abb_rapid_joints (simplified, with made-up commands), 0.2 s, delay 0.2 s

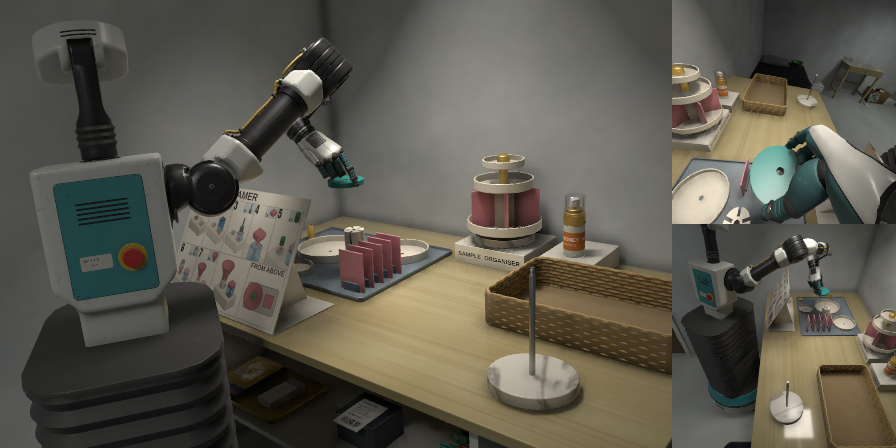R joints -11 129 92 -80 105 -4, 335 -523 1061, 10 -41 -91, -97 -25 1, 57, tips 15 -3 125, 15 94 126, 6 45 63, -10 42 56, -22 41 51. Torso joints 260. Base. Camera -1147 -135 1399, 93 -22 -28, -26 -96 -9
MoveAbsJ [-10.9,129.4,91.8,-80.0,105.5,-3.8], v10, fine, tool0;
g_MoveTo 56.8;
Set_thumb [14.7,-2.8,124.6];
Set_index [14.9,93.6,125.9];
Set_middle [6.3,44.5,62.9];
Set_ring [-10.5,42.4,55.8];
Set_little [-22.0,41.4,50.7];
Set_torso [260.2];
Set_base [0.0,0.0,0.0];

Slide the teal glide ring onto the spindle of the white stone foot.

MoveAbsJ [-10.1,128.5,92.1,-80.7,106.0,-3.9], v200, fine, tool0;
g_MoveTo 41.6;
Set_thumb [16.6,29.2,124.6];
Set_index [16.5,64.3,124.7];
Set_middle [6.3,44.6,62.9];
Set_ring [-10.7,42.7,55.5];
Set_little [-21.3,40.7,51.3];
Set_base [-10.3,-7.0,-2.9];
